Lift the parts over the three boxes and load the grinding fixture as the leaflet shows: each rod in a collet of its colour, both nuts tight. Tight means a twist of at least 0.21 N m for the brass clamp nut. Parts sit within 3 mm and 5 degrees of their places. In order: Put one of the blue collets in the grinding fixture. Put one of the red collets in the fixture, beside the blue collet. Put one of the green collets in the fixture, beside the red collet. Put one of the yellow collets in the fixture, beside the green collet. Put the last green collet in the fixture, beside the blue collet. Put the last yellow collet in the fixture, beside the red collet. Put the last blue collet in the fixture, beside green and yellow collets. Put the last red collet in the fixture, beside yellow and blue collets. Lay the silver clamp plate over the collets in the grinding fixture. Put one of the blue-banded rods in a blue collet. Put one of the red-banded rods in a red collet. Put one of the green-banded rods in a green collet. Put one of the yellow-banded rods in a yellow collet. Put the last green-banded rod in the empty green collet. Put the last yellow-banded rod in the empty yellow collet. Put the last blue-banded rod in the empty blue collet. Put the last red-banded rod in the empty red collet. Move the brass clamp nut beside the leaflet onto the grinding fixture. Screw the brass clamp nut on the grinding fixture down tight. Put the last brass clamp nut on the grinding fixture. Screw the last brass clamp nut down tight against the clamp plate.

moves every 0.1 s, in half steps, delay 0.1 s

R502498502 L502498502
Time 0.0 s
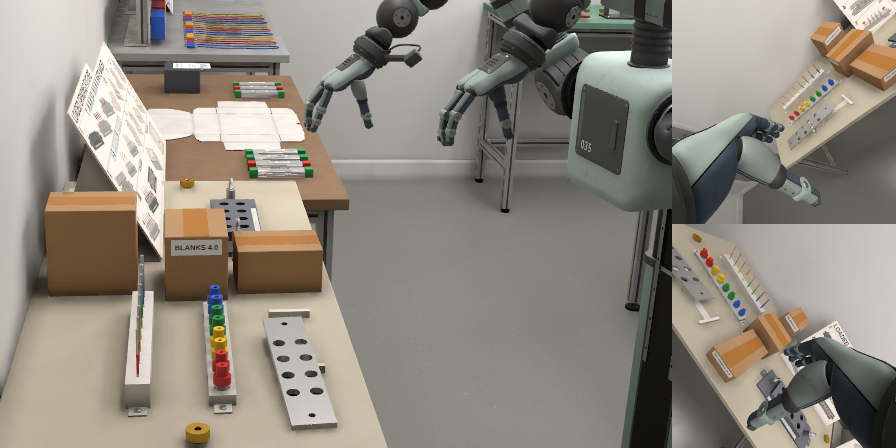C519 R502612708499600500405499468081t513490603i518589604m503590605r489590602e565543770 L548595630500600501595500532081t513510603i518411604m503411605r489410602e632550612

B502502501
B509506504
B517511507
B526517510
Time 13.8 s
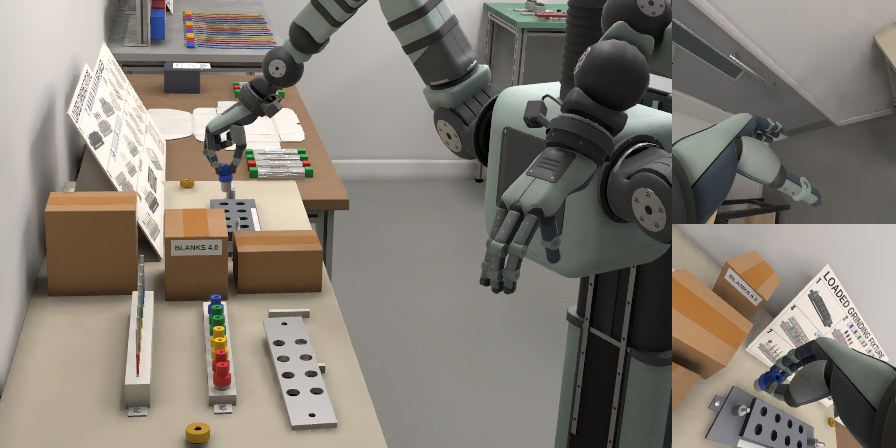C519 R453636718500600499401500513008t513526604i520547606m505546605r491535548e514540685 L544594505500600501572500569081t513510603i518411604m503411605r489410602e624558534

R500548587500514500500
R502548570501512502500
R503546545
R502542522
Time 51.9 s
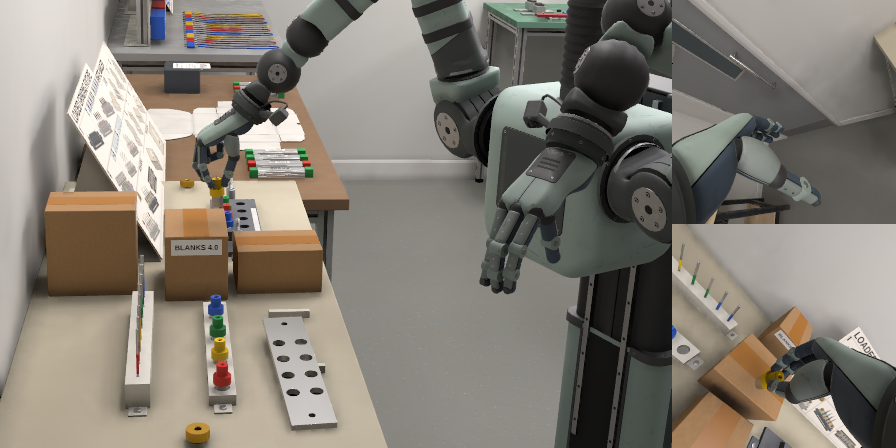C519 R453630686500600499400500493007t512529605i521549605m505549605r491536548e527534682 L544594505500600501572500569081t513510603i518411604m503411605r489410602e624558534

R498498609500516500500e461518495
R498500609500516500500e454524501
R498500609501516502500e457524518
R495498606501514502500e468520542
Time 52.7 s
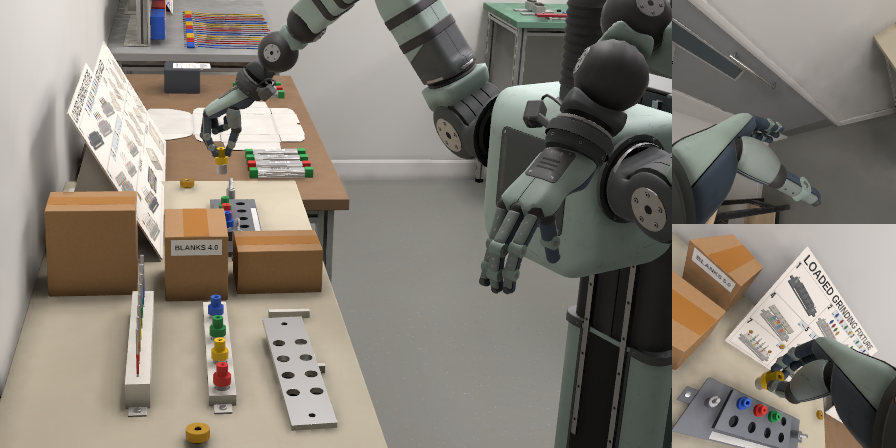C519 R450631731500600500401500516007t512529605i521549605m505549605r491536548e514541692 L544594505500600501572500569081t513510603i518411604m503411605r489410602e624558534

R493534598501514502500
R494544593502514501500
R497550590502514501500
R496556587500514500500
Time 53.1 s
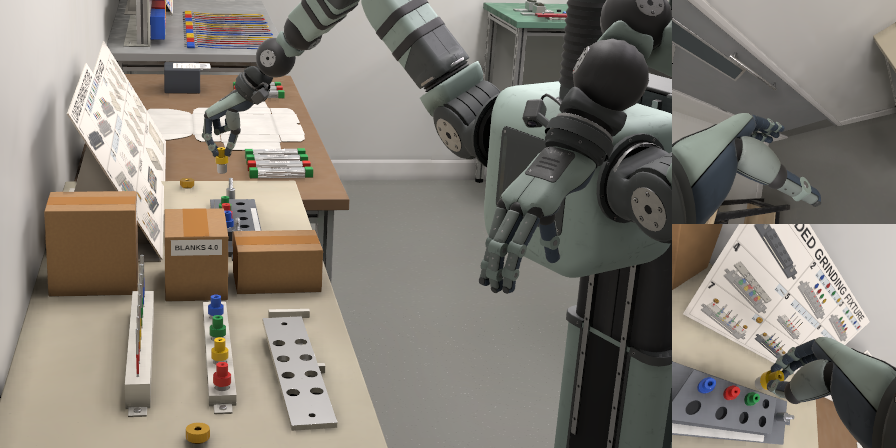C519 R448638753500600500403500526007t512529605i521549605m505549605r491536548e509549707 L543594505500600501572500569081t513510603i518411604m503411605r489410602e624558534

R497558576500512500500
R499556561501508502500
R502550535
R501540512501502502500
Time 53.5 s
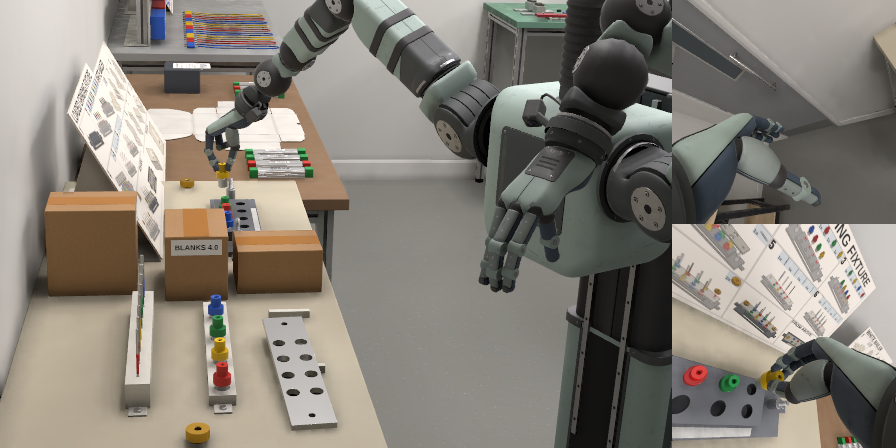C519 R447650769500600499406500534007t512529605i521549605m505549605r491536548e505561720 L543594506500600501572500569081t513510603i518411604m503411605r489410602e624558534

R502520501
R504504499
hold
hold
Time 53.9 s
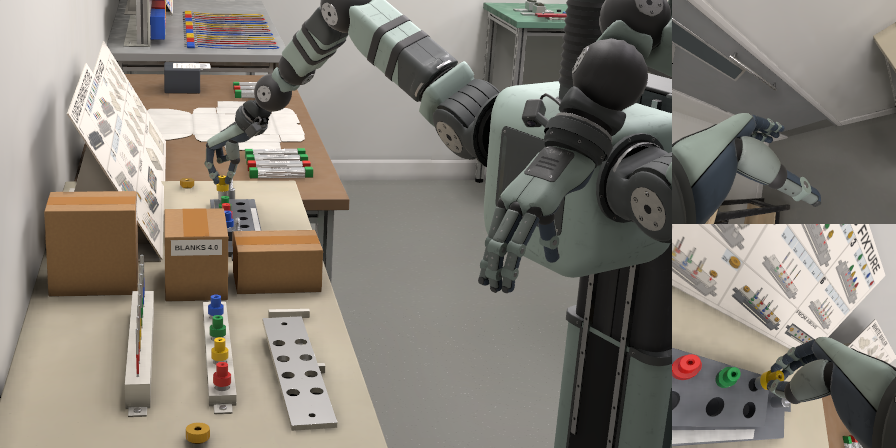C519 R447656771500600500406500535007t512529605i521549605m505549605r491536548e504565723 L543594506500600501572500569081t513510603i518411604m503411605r489410602e624558534

hold
hold
R503496497
R503496495
hold
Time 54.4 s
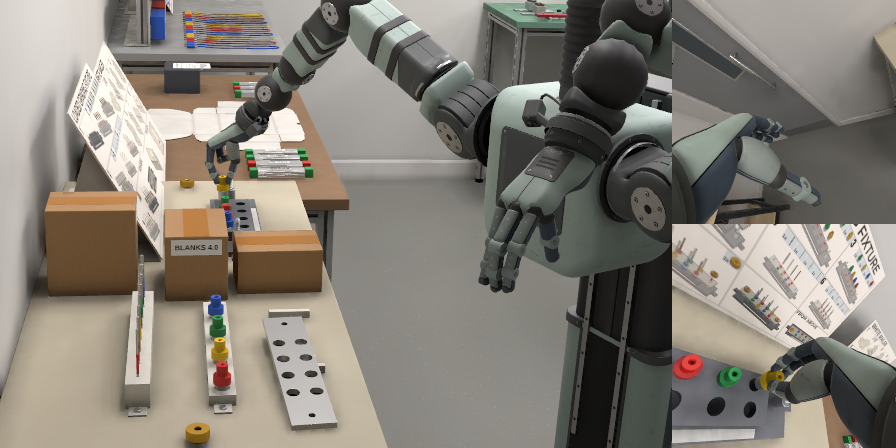C519 R447656771499600500406500535007t512529605i521549605m505549605r491536548e504565723 L543594506500600500572500569081t513510603i518411604m503411605r489410602e624558534

hold
hold
R506506498
R508514498
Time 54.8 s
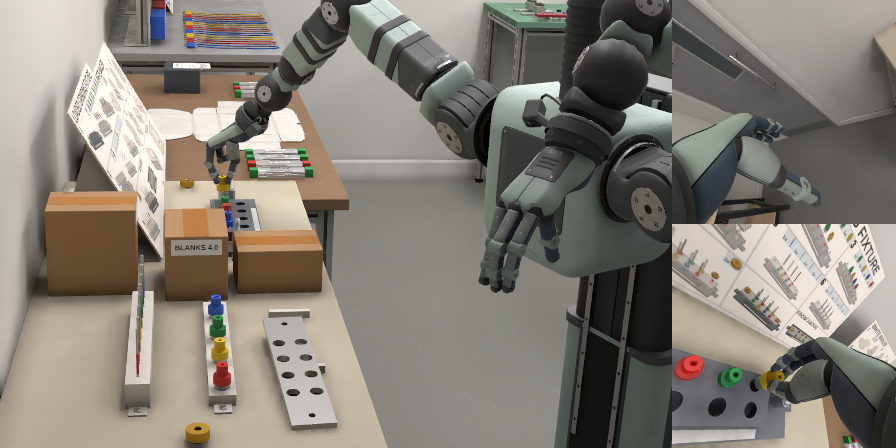C519 R447656771499600500406500535007t512529605i521549605m505549605r491536548e504565723 L543594506500600501572500569081t513510603i518411604m503411605r489410602e624558534

R506516498
R502514499
R502508501
hold
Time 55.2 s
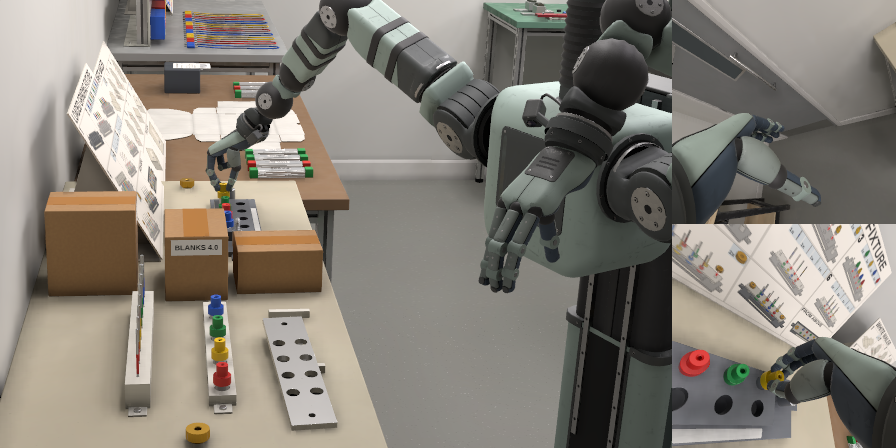C519 R448660770499600500406500535007t512529605i521549605m505549605r491536548e504566723 L543594506500600501572500569081t513510603i518411604m503411605r489410602e624558534

hold
hold
R504508499
R504518499
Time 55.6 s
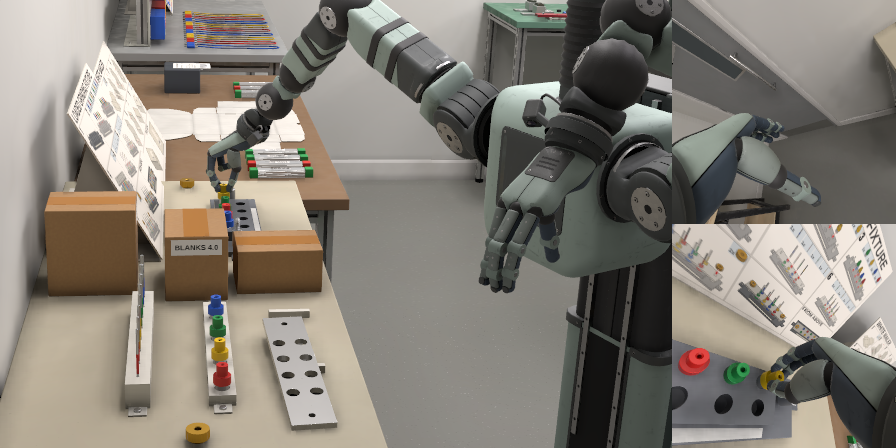C519 R448660770499600500406500535007t512529605i521549605m505549605r491536548e504567724 L543594506500600501572500569081t513510603i518411604m503411605r489410602e624558534

hold
R502502499
hold
hold
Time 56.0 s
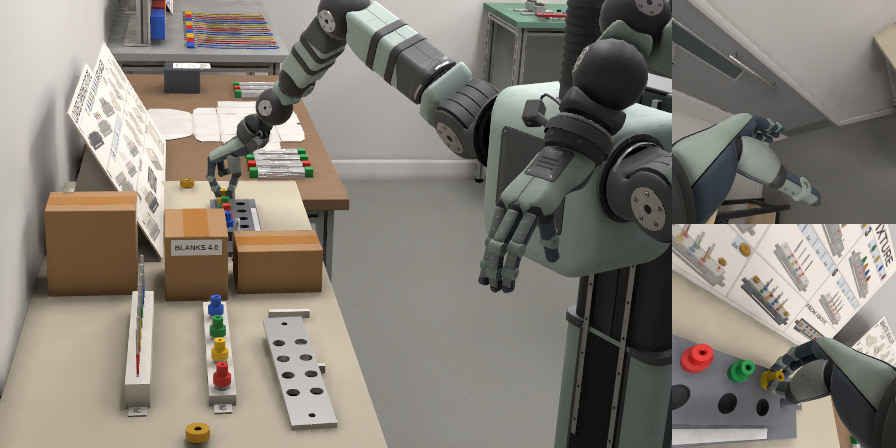C519 R448663770499600500406500535007t512529605i521549605m505549605r491536548e503568724 L543594506500600501572500569081t513510603i518411604m503411605r489410602e624558534

hold
Rt501506499i499496499
Rt500502500i500499500m500499500
Rt500500499i500501500m500501500
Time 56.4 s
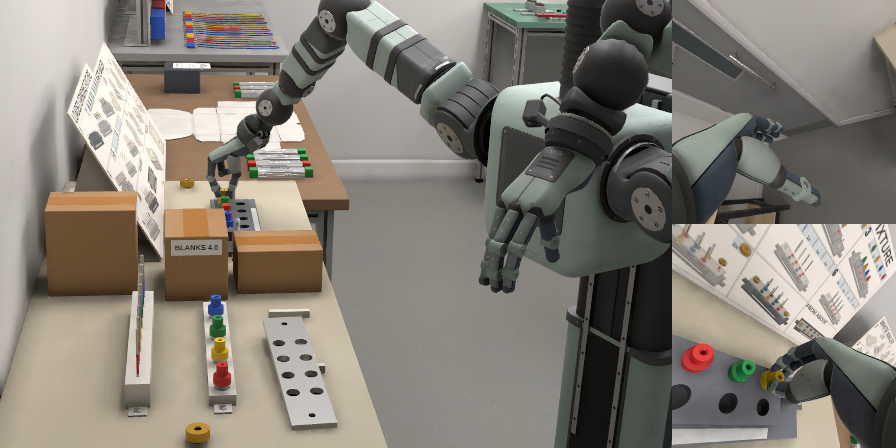C519 R448663770499600500406500535008t512529605i521549605m505549605r491536548e503568724 L543594505500600501572500569081t513510603i518411604m503411605r489410602e624558534

Rt500500499
Rt500500499i500501500m500501500
Rt500499500i500501500m500501500
Rt500497500i500503500m500504500
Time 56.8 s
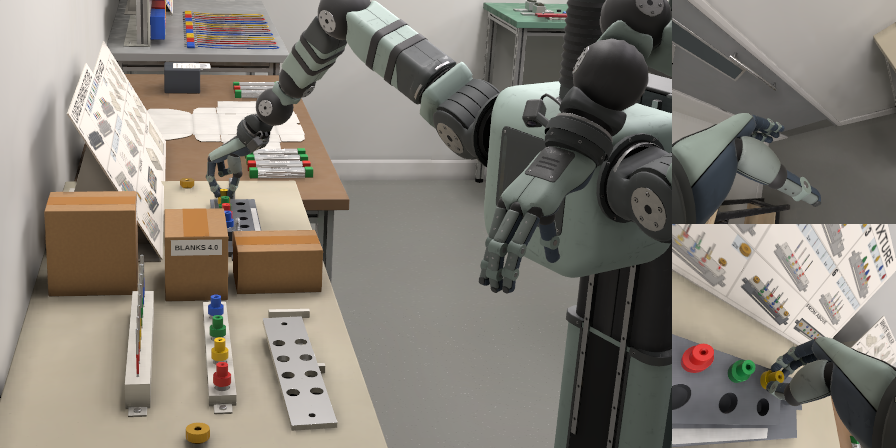C519 R448663770499600500406500535010t512528604i521550606m505550606r491536548e503568724 L543594506500600501572500569081t513510603i518411604m503411605r489410602e624558534

Rt500493500i500508499m500508499r500499502
Rt501493500i499508500m500508500r500499504
Rm500505500r500498505
Ri499502500r500499504
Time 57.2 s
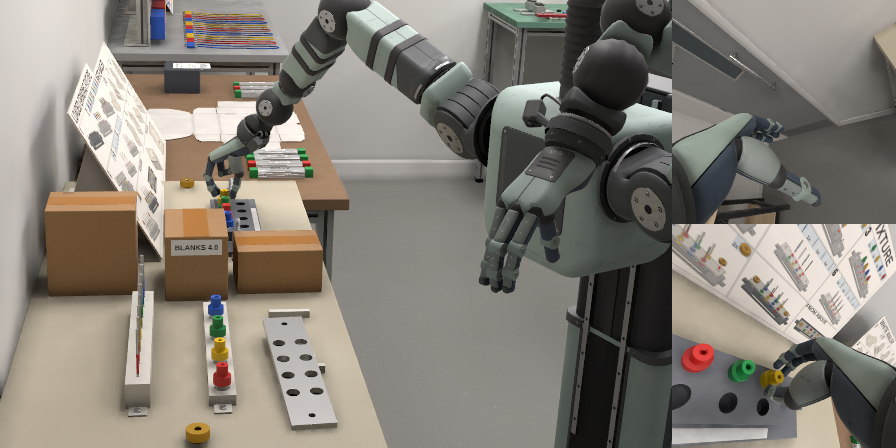C519 R448663770499600500406500535024t512521604i520558605m505558605r491535551e503568724 L543594506500600501572500569081t513510603i518411604m503411605r489410602e624558534

Rr500499503
Rr500500502
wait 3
R502496499
R503478495
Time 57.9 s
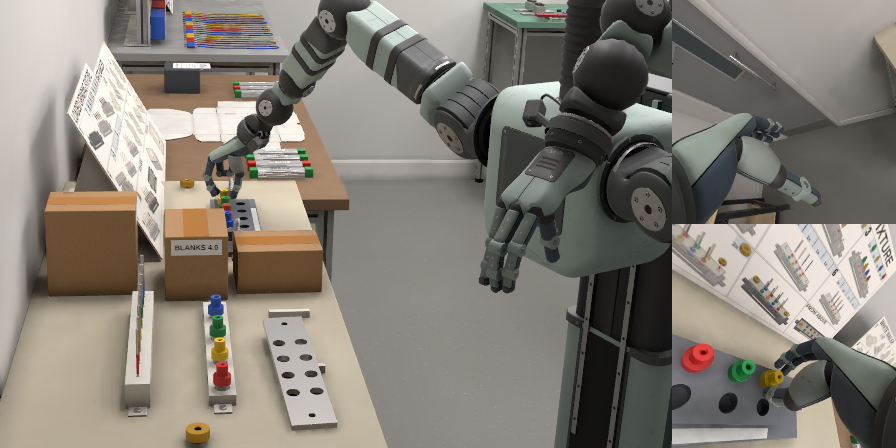C519 R448663770499600500406500535026t513520604i520559605m505559605r491534555e503568724 L543594506500600501572500569081t513510603i518411604m503411605r489410602e624558534

R504458484
R506452455500494500500
R508456425500488500500
R508458406500484500500
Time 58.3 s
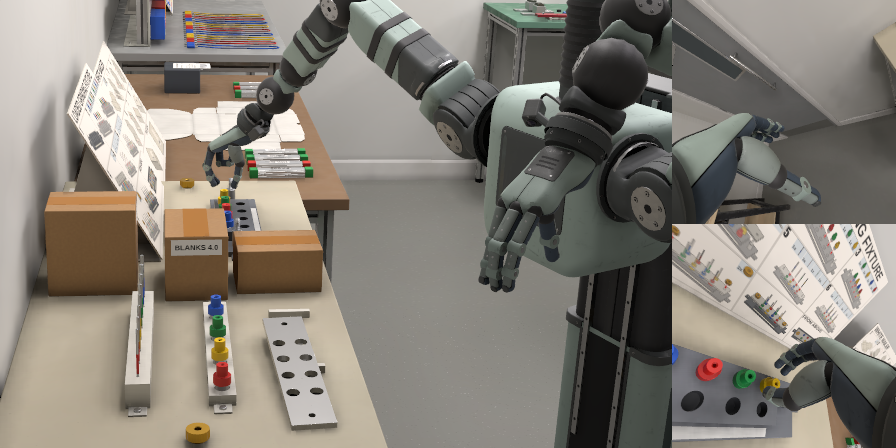C519 R448656764500600500405500532026t513520604i520559605m505559605r491534555e504563720 L543594506500600500572500569081t513510603i518411604m503411605r489410602e624558534

R509458400500484500500
R509458400500486500500
R510458397499486498500
R510462397499486498500
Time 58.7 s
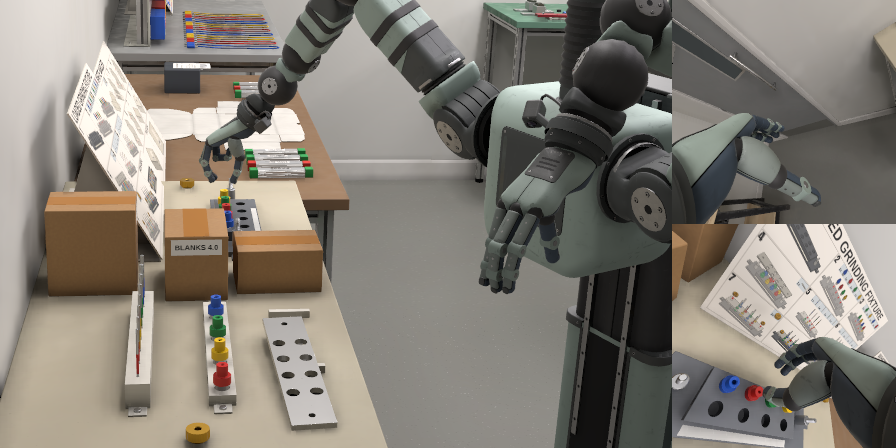C519 R450647743499600500402499522026t513520604i520559605m505559605r491534555e506551706 L543594505500600501572500569081t513510603i518411604m503411605r489410602e624558534

R509468395500486500500
R509476395498484501500
R509484393498484499500
R506490392499484498500
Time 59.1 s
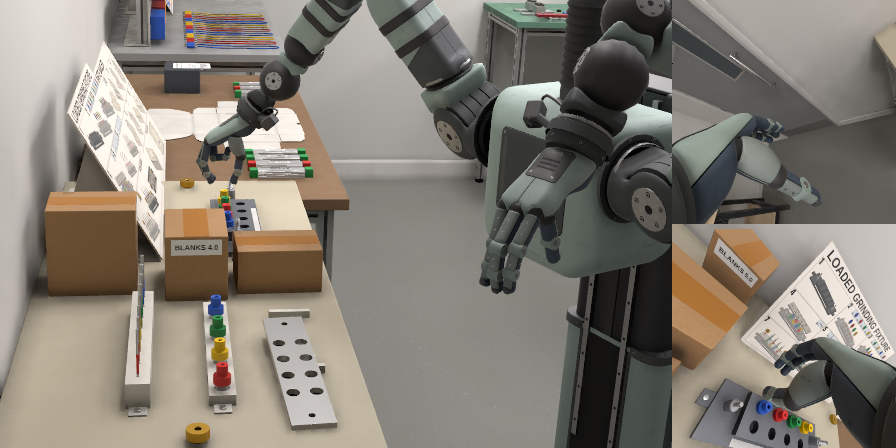C519 R452641720500600500401500511026t513520604i520559605m505559605r491534555e510543691 L544594505500600501572500569081t513510603i518411604m503411605r489410602e624558534

R506494392500482500500
R506498392498482501500
R508500391498484501500
R509500393500484500500
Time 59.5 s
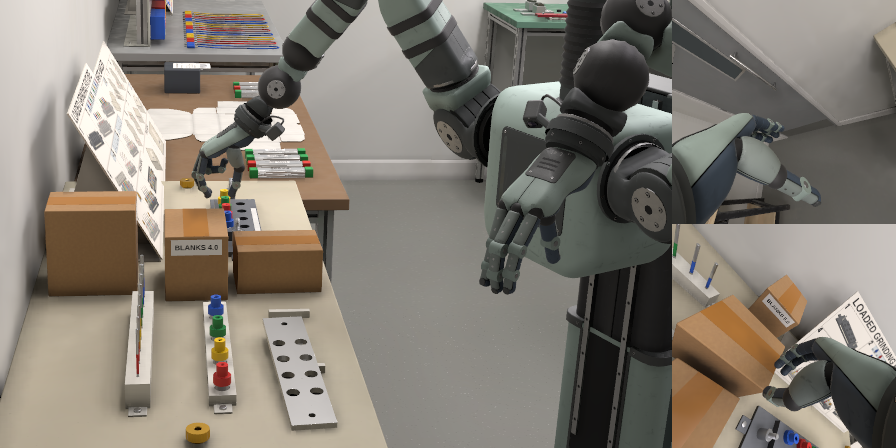C519 R453640696500600500400500498026t513520604i520559605m505559605r491534555e514540677 L544594505500600501572500569081t513510603i518411604m503411605r489410602e624558534

R507500394500484500500
R506504392498482501500
R509508393498482499500
R511514395499484498500
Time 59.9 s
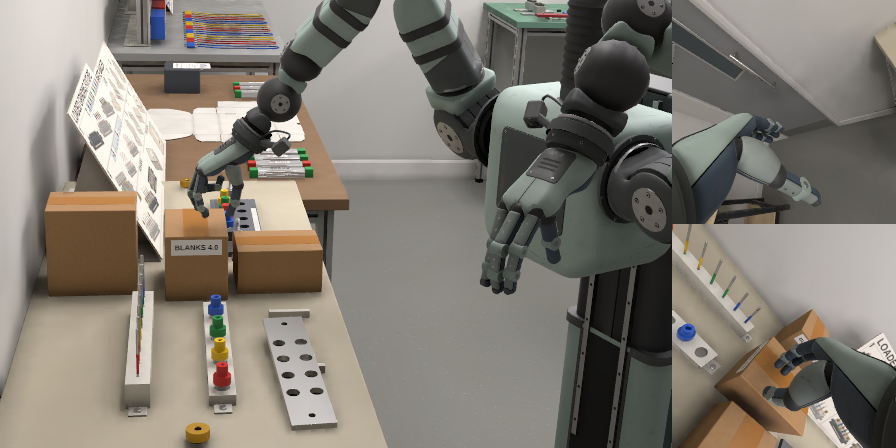C519 R454641673500600500401500486026t513520604i520559605m505559605r491534555e519541663 L544594505500600501572500569081t513510603i518411604m503411605r489410602e624558534

R510518397500486500500
R512524397498486501500e513516457
R512528397498486501500e501508483
R512528399500484500500e491504498
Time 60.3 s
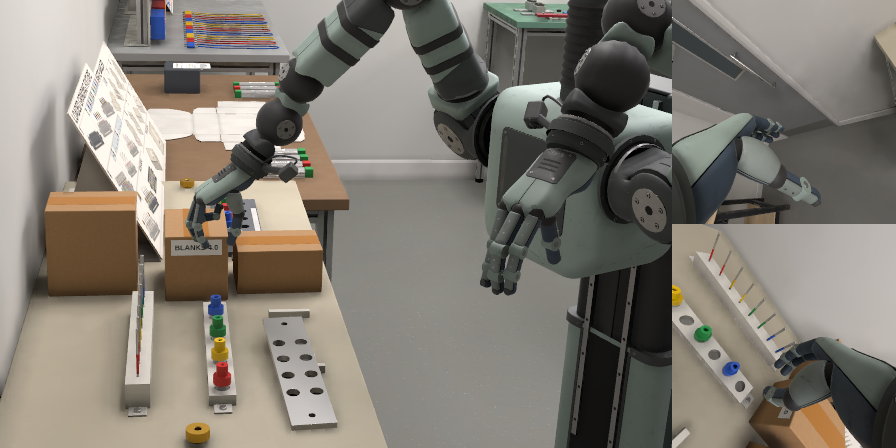C519 R456645650500600500403500475026t513520604i520559605m505559605r491534555e523544650 L544595505500600501572500569081t513510603i518411604m503411605r489410602e624558534

R514528402500484500500e485508500
R511528409498486501500e483516490
R509528423498488501500e478520490
R506532448500492500500e477524486
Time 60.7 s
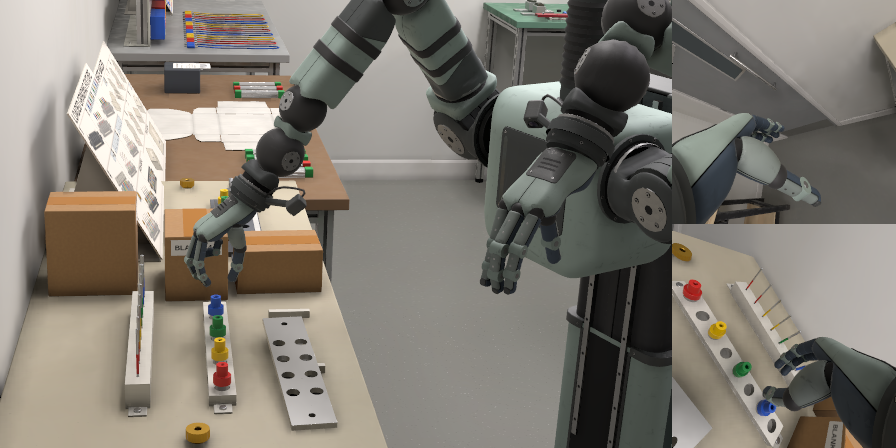C519 R458651629500600500407500465026t513520604i520559605m505559605r491534555e521546649 L544594505500600501572500569081t513510603i518411604m503411605r489410602e624558534

R504534478e479526483
R503522495
R502508501
hold
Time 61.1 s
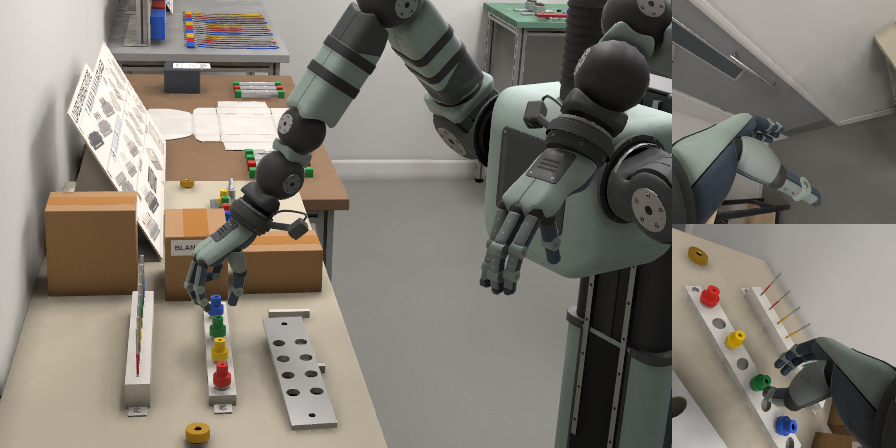C519 R459657624500600500407501462026t513520604i520559605m505559605r491534555e517550647 L544594505500600501572500569081t513510603i518411604m503411605r489410602e624558534

hold
hold
hold
R499500504
R498500507
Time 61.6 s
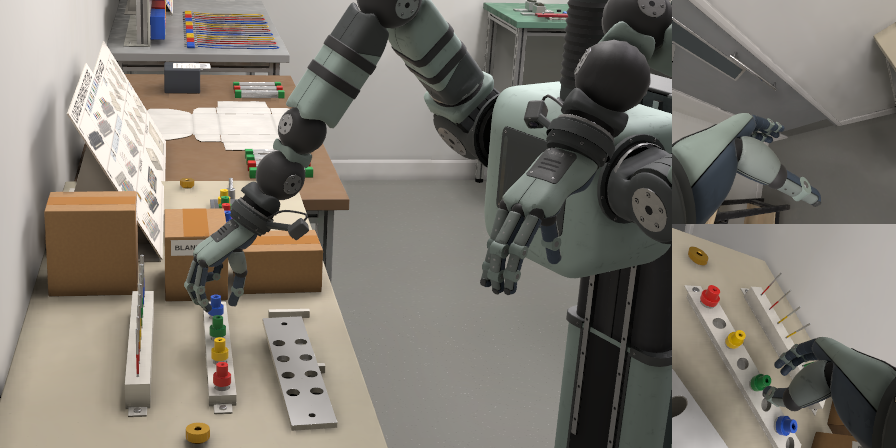C519 R459657624500600500407500462026t513520604i520559605m505559605r491534555e517550646 L544594505500600501572500569081t513510603i518411604m503411605r489410602e624558534

hold
hold
hold
R500514500t500503500i500497500m500496500
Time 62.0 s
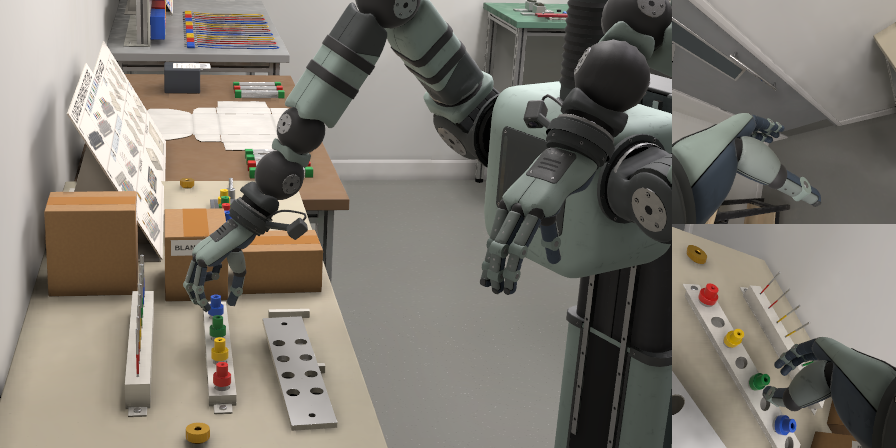C519 R459657624500600500407500462026t513520604i520559605m505559605r491534555e517550647 L544594505500600501572500569081t513510603i518411604m503411605r489410602e624558534

R500528500t500505500i500496500m500495500
R500534500i500496500m500495500
R498528501t500504500i500496500m500495500
R499516502t500504500i500496500m500495500
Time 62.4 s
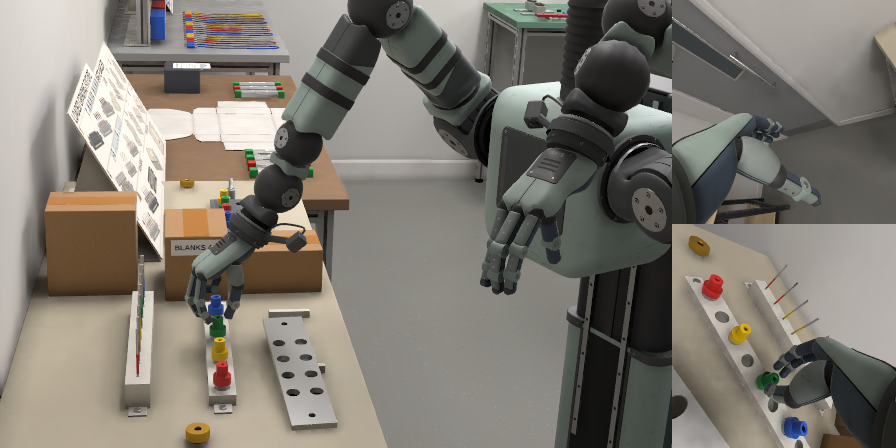C519 R459663624500600500407501462018t513524604i520555605m505554605r491534555e514553645 L544594505500600501572500569081t513510603i518411604m503411605r489410602e624558534

R501504504t500504500i500496500m500495500
Rt500504500i500496500m501495500
Rt500499500i500495500m501499500
Ri500495500m500500499
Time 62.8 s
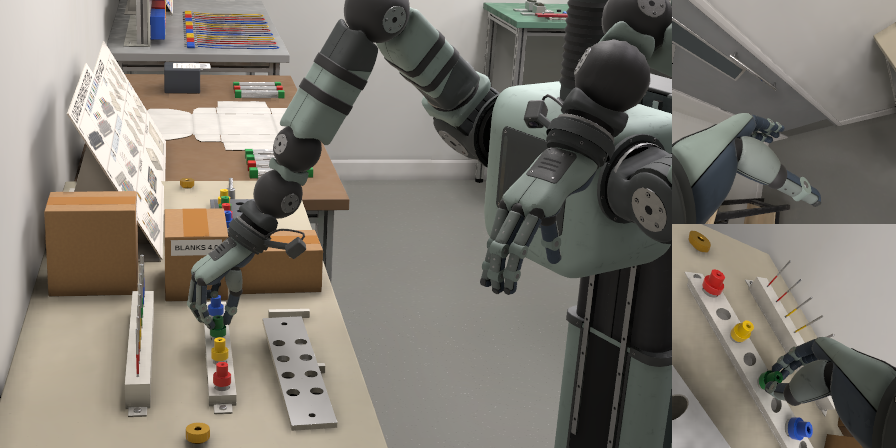C519 R458664624500600500407500462011t513526605i520550605m505550606r491534555e513555645 L544594505500600501572500569081t513510603i518411604m503411605r489410602e624558534

Rt500504499i500499500m500497499
Rt501510498i500499499m499495498r500500499
Rt500508498i500500499m500496499r500500498
Ri499498499
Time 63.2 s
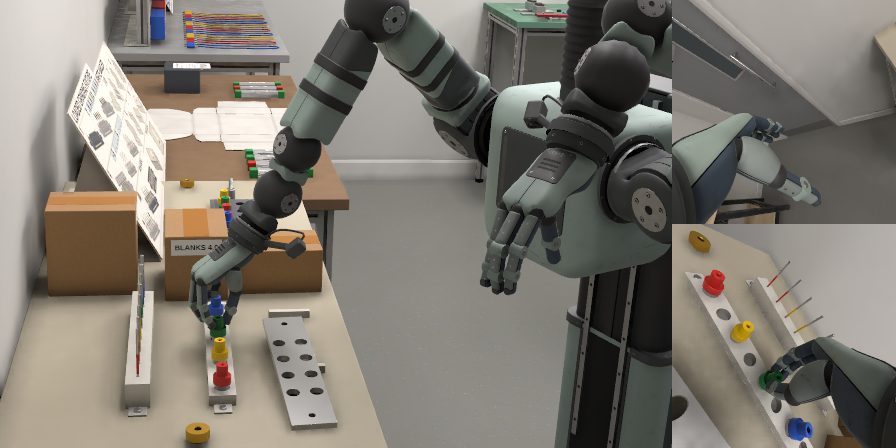C519 R458664624500600500407500462009t513527605i520550606m505548605r491534555e513555644 L544594505500600501572500569081t513510603i518411604m503411605r489410602e624558534

Rt500504499i499497499r500500498
Rt500505499r500500498
R501496502
R501478502r500501498
R500456508
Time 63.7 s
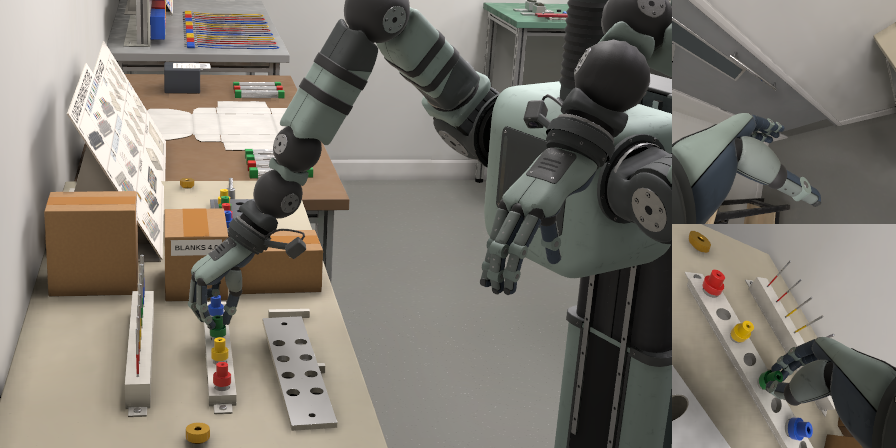C519 R458664624500600500407500462009t513527605i520550605m505548605r492534552e513555645 L544594505500600501572500569081t513510603i518411604m503411605r489410602e624558534

R498440530498504501500
R497436555498508501500
R496434572500512500500t501507499i499496499m500497499r500500499
R494432581500514500500t501507498
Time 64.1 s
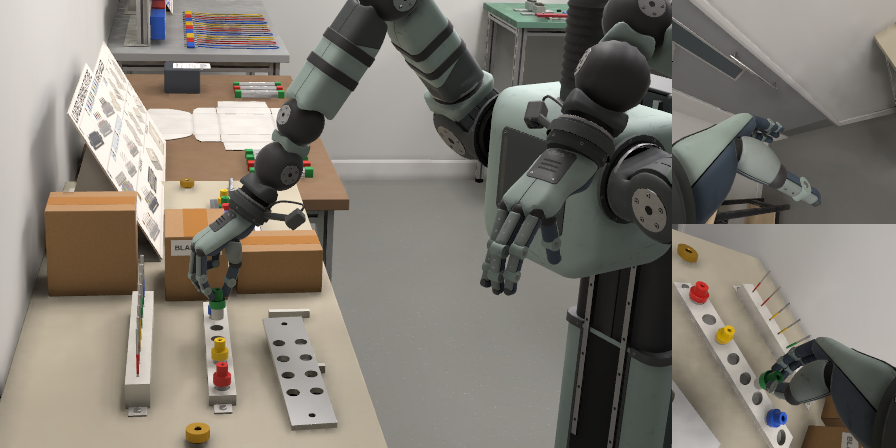C519 R458653629500600499406500465009t513527605i520550605m506548605r491535550e518547651 L544594505500600501572500569081t513510603i518411604m503411605r489410602e624558534

R495432583500514500500t501508497i499495498m499496498r500501498
R495434585500512500500
R496436587502514499500t501507498
R492442590502516499500
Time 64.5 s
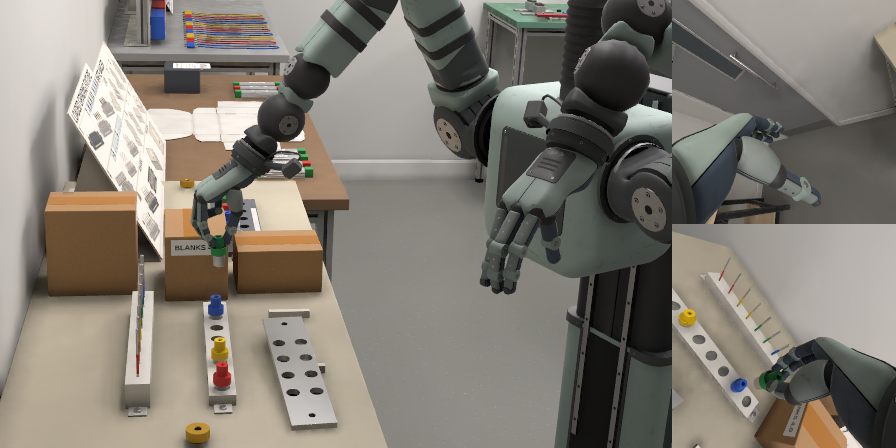C519 R457641644500600499404500474008t513528604i520550605m505547605r491535549e525537664 L544594505500600501572500569081t513510603i518411604m503411605r489410602e624558534

R488460595500516500500
R483480601500516500500
R484494604500516500500e489500532
R487500608500516500500e485506506
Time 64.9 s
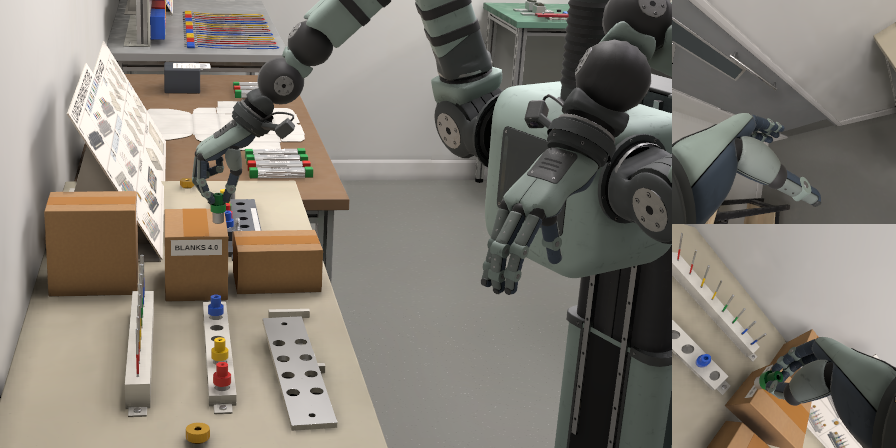C519 R454630666500600500401500486008t513527605i520550605m505547605r491536548e529533676 L544594505500600501572500569081t513510603i518411604m503411605r489410602e624558534

R495500606500516500500e481510491
R501498606502516499500e478512488
R508498606502516499500e473514491
R512502607500516500500e463518496
